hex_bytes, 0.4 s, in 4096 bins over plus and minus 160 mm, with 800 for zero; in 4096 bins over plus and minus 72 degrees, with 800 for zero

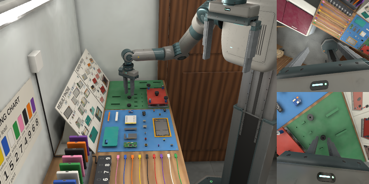R -72 800 1540, 1 100 1, -79 0 61, 39. L 253 281 736, 0 100 0, -62 0 79, 128. Base. Camera 843, -1 46 89, 100 2 0

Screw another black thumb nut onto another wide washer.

80C81492380880B7FFB19800800800800800800000800800800
